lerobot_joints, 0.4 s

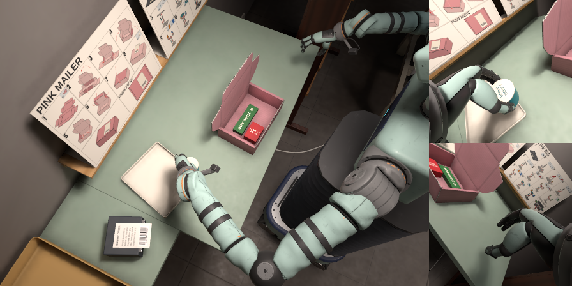R joints 7 66 -13 134 64 -66 45, 399 -256 149, 16 7 -98, 89 41 17, 49, tips 13 8 104, 18 70 106, 3 70 105. L joints 25 73 -27 94 102 -53 22, 495 365 120, -6 -33 -94, -98 18 0, 47, tips 12 -10 104, 18 -69 105, 3 -70 105. Torso joints 300. Base. Camera 215 633 1178, 23 -33 -92, -81 -59 1
{"right_j1.pos": 6.6, "right_j2.pos": 66.0, "right_j3.pos": -13.0, "right_j4.pos": 134.2, "right_j5.pos": 64.1, "right_j6.pos": -65.9, "right_j7.pos": 44.8, "right_grip.pos": 61, "right_thumb_x.pos": 13.0, "right_thumb_y.pos": 8.3, "right_thumb_z.pos": 104.3, "right_index_x.pos": 18.0, "right_index_y.pos": 70.5, "right_index_z.pos": 105.7, "right_middle_x.pos": 3.3, "right_middle_y.pos": 70.3, "right_middle_z.pos": 105.5, "left_j1.pos": 24.5, "left_j2.pos": 72.8, "left_j3.pos": -26.9, "left_j4.pos": 94.1, "left_j5.pos": 102.4, "left_j6.pos": -52.8, "left_j7.pos": 22.5, "left_grip.pos": 59, "left_thumb_x.pos": 12.4, "left_thumb_y.pos": -9.8, "left_thumb_z.pos": 104.5, "left_index_x.pos": 17.5, "left_index_y.pos": -69.4, "left_index_z.pos": 105.4, "left_middle_x.pos": 3.3, "left_middle_y.pos": -70.1, "left_middle_z.pos": 105.3, "t1.pos": 300.4, "forward.pos": 0.0, "left.pos": 0.0, "turn_left.pos": 0.0}

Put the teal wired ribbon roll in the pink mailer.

{"right_j1.pos": 6.7, "right_j2.pos": 66.0, "right_j3.pos": -13.0, "right_j4.pos": 134.0, "right_j5.pos": 64.1, "right_j6.pos": -65.9, "right_j7.pos": 44.8, "right_grip.pos": 62, "right_thumb_x.pos": 13.2, "right_thumb_y.pos": 8.0, "right_thumb_z.pos": 104.3, "right_index_x.pos": 18.0, "right_index_y.pos": 70.7, "right_index_z.pos": 105.7, "right_middle_x.pos": 4.1, "right_middle_y.pos": 70.2, "right_middle_z.pos": 106.2, "left_j1.pos": 22.1, "left_j2.pos": 73.6, "left_j3.pos": -28.1, "left_j4.pos": 107.0, "left_j5.pos": 101.0, "left_j6.pos": -52.9, "left_j7.pos": 22.8, "left_grip.pos": 40, "left_thumb_x.pos": 13.8, "left_thumb_y.pos": -30.9, "left_thumb_z.pos": 100.8, "left_index_x.pos": 17.0, "left_index_y.pos": -54.5, "left_index_z.pos": 103.4, "left_middle_x.pos": 3.7, "left_middle_y.pos": -62.4, "left_middle_z.pos": 104.2, "t1.pos": 300.4, "forward.pos": 0.2, "left.pos": 0.2, "turn_left.pos": 0.0}
